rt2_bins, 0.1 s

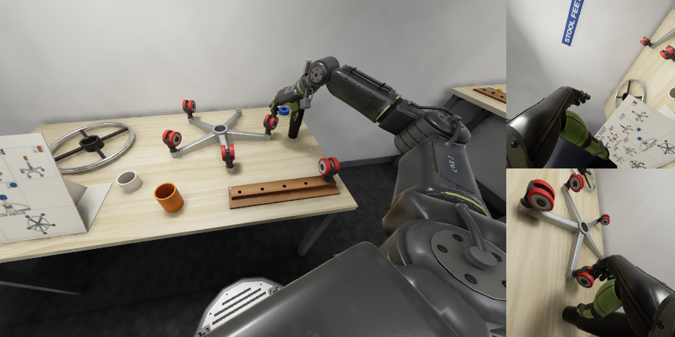R 589 -401 160, 21 -26 -94, 76 65 -1, 63, tips 15 8 125, 21 85 126, 4 86 126, -12 86 122, -27 88 109. L 476 357 444, 44 35 -82, -88 34 -33, 96, tips 15 12 123, 21 -106 124, 4 -106 125, -13 -107 122, -28 -104 102. Base. Head -25 48. Camera 93 -34 520, 61 -28 -74, -42 -91 0

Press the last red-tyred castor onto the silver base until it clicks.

0 111 125 128 129 130 139 89 128 128 128 128 128 128 128 128 128 128 128 128 128 128 128 128 128 128 128 128 128 0 128 128 128 128 128 128 128 128 128 128 128 128 128 128 128 128 128 128 128 128
